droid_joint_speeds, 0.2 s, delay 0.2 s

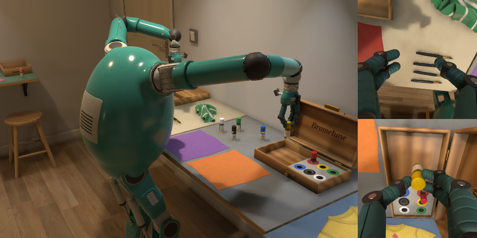R joints 99 92 -94 94 104 -75 20, 463 -448 168, 1 0 -100, 100 1 1, 13, tips 0 -16 145, 12 14 146, -12 14 146. L joints 115 86 -101 115 -75 76 -42, 422 304 202, 0 1 -100, 0 -100 -1, 56, tips 0 37 145, 12 -36 146, -12 -36 146. Torso joints 462. Base. Camera -746 -1402 796, 53 76 -37, 82 -58 -2

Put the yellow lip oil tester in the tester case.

[0.00, -0.01, 0.00, -0.01, 0.00, -0.01, 0.01, 1.00, 0.000, 0.000, 0.000, 0.000, 0.000, 0.000, 0.000, 0.000, 0.000, -0.01, 0.00, 0.00, -0.02, 0.00, 0.00, -0.02, 0.56, 0.000, 0.000, 0.000, 0.000, 0.000, 0.000, 0.000, 0.000, 0.000, 0.000, -0.026, -0.155, -0.11]
